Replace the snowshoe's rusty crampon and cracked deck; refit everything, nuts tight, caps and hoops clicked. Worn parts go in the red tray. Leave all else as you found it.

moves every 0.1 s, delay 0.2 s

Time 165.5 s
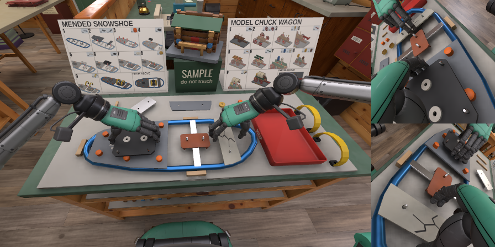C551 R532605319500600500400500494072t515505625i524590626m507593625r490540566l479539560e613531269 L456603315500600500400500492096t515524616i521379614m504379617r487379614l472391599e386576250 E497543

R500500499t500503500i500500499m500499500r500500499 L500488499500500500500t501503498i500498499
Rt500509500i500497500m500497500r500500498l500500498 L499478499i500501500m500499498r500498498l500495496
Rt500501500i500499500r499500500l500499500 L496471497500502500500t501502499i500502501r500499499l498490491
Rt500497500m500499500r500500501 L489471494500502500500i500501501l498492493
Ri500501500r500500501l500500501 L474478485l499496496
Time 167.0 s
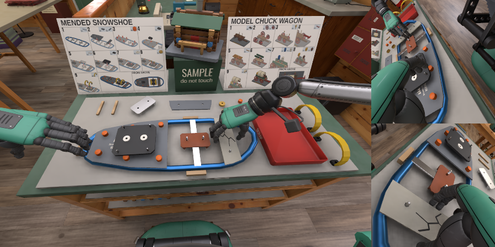C551 R532606319499600500400499494066t515506625i524587625m507587625r490540566l479539560e613531269 L411582289501600501400501493096t515528613i521378614m504377615r487377611l471382591e376567216 E497543

L486498491
hold
hold
Ri500499500m500498500
Rt500503500i500495500m500495500
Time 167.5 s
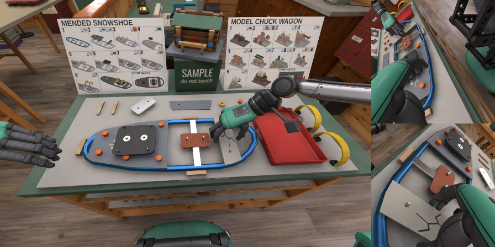C551 R532606319500600500400500494066t515506625i524587625m507587625r490540566l479539560e613531269 L402581284500600500400500493096t515528613i521378614m504377615r487377611l471382591e376566211 E497543

hold
Ri500495500m500495500
Rt500503500i500495500m500495500
Ri500495500m500498500
Rt500503500i500501500m500500499 L500499500
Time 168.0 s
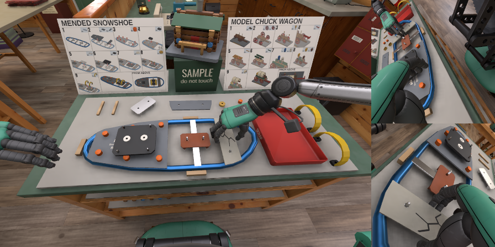C551 R532606319500600500400500494057t515509625i524582625m507582626r490540566l479539560e613531269 L402581284500600500400500493096t515528613i521378614m504377615r487377611l471382591e376566211 E497543

Rt500503500i500501500m500501500
Rt499504500
hold
Rt500504500
Rt500502499i500498500m500497499r500500499l500500499
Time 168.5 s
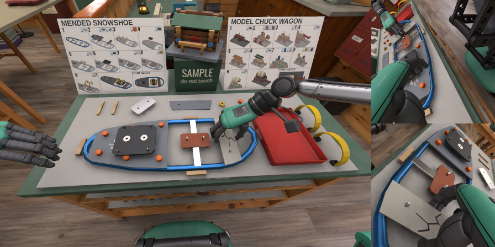C551 R532606319500600500400500494054t515514625i524583626m507583626r490540566l479539560e613531269 L402581284500600500400500493096t515528613i521378614m504377615r487377611l471382591e376565211 E497543

Rr500500498l500500498
R500498500i500497500r500500497l501500497
R500496500t500503500
R500494500r500501498l500501498
R500493500
R500491500
R500489500
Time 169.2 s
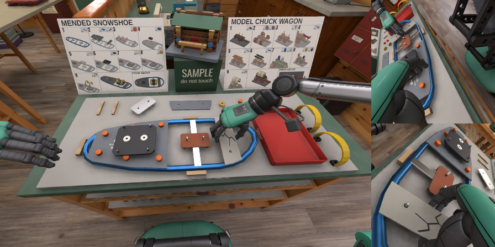C551 R532604319500600500400500494053t515513624i524582626m507582625r490541563l479540556e613531269 L402581284500600500400500493096t515528613i521378614m504377615r487377611l471382591e376565211 E497543

R500487500
R500486500
R500479500
R501471500
R514468502
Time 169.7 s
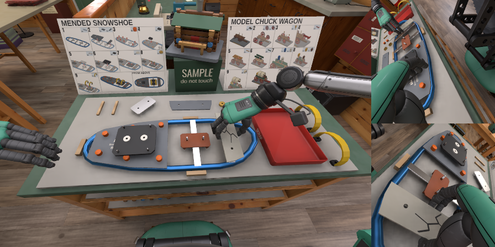C551 R532598319500600500400500494053t515513624i524582626m507582625r490541562l478540556e614529267 L402581284500600500400500493096t515528613i521378614m504377615r487377611l471382591e376565211 E497543

R531472504500501500500e510495481
R547483506
R555495506
R558506507
R558511508499501500500
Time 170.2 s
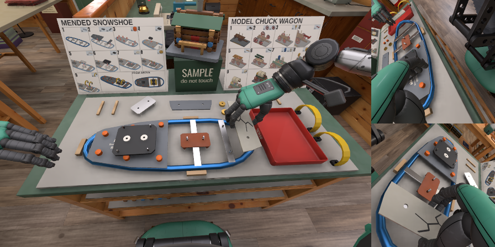C551 R546586321499600501400499495053t515513624i524582626m507582625r490541562l478540556e619529257 L402581284500600500400500493096t515528613i521378614m504377615r487377611l471382591e376565211 E497543

R558514507
R557516507
R552517506500500499500t501503500i499499500r500500499
R545517505
R529511504
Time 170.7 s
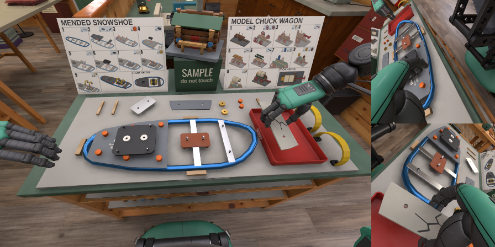C551 R575592325499600500400499496053t515513624i524582626m507582625r490541562l478540556e622533250 L402581284500600500400500493096t515528613i521378614m504377615r487377611l471382591e376565211 E497543

R512505502
hold
hold
R498509499500500499500
R497520499
